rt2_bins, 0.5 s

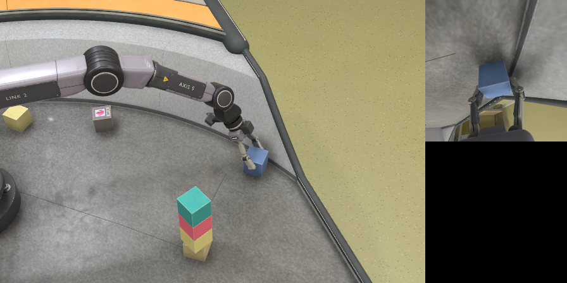R 567 392 45, 49 2 -87, -4 100 0, 49. Camera 867 -487 1113, -29 61 -74, 91 41 -1

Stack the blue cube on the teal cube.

0 125 97 190 128 128 108 146
